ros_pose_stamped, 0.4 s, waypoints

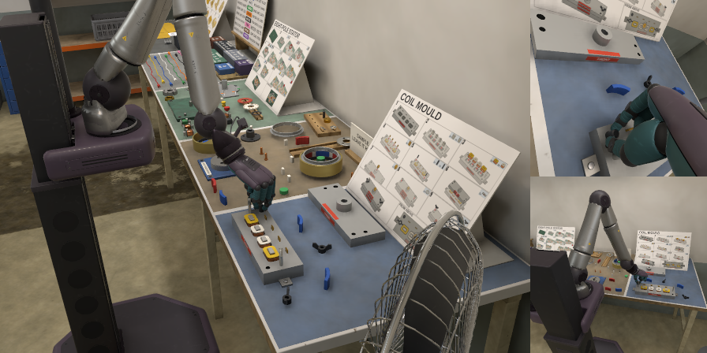R 365 -268 48, 0 2 -100, 71 -70 -1, 0, tips 16 36 124, 17 57 125, 7 45 62, -10 43 56, -22 42 51. Base. Camera 46 -1335 706, 26 85 -46, 95 -32 -4
pose: {position: {x: 0.3647, y: -0.2676, z: 0.0480}, orientation: {x: -0.923, y: -0.385, z: -0.005, w: 0.009}}
gripper: {position: 0.0004}
thumb: {thumb_x: 0.0163, thumb_y: 0.0358, thumb_z: 0.1242}
index: {index_x: 0.0170, index_y: 0.0571, index_z: 0.1254}
middle: {middle_x: 0.0068, middle_y: 0.0454, middle_z: 0.0624}
ring: {ring_x: -0.0102, ring_y: 0.0426, ring_z: 0.0559}
little: {little_x: -0.0222, little_y: 0.0420, little_z: 0.0510}
base: {forward: 0.0000, left: 0.0000, turn_left: 0.000}

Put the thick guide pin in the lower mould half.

pose: {position: {x: 0.3649, y: -0.2671, z: 0.0475}, orientation: {x: -0.923, y: -0.385, z: -0.005, w: 0.009}}
gripper: {position: 0.0035}
thumb: {thumb_x: 0.0164, thumb_y: 0.0328, thumb_z: 0.1241}
index: {index_x: 0.0172, index_y: 0.0596, index_z: 0.1257}
middle: {middle_x: 0.0068, middle_y: 0.0454, middle_z: 0.0623}
ring: {ring_x: -0.0104, ring_y: 0.0428, ring_z: 0.0559}
little: {little_x: -0.0218, little_y: 0.0420, little_z: 0.0510}
